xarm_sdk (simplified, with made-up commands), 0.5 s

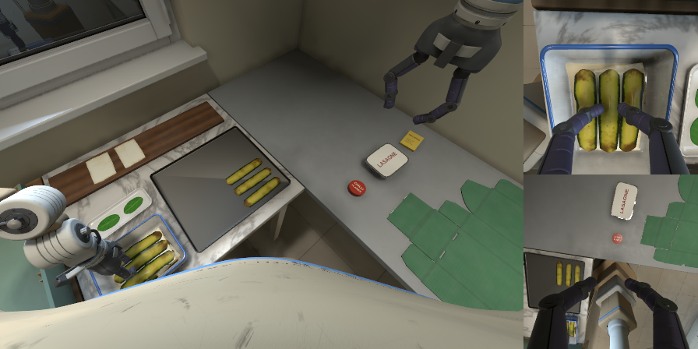R 380 -269 390, 0 0 -100, -69 -73 0, 41, tips 0 -29 146, 0 28 147. L 148 366 53, -4 4 -100, 72 69 0, 18, tips 0 18 146, 0 -17 146. Base. Head 0 60. Camera 82 1 664, 50 0 -87, 0 -100 0
right.set_servo_cartesian([379.6, -269.3, 389.7, 179.9, 0.2, -43.5])
right.set_gripper_position(273)
right.move_thumb(0.0, -28.9, 145.8)
right.move_index(0.0, 28.3, 146.7)
left.set_servo_cartesian([147.8, 365.9, 53.0, -179.9, -3.5, 133.8])
left.set_gripper_position(122)
left.move_thumb(0.0, 17.6, 146.1)
left.move_index(0.0, -17.1, 146.4)
base.move(0.0, 0.0, 0.0)
head.move(-0.1, 60.1)

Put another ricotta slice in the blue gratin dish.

right.set_servo_cartesian([379.9, -269.9, 389.6, 179.9, 0.2, -43.5])
right.set_gripper_position(276)
right.move_thumb(0.0, -29.0, 145.8)
right.move_index(0.0, 28.7, 146.6)
left.set_servo_cartesian([195.9, 397.5, 99.5, -178.9, -4.8, 120.2])
left.set_gripper_position(463)
left.move_thumb(0.0, 47.8, 146.1)
left.move_index(0.0, -47.0, 146.4)
head.move(-0.1, 60.0)
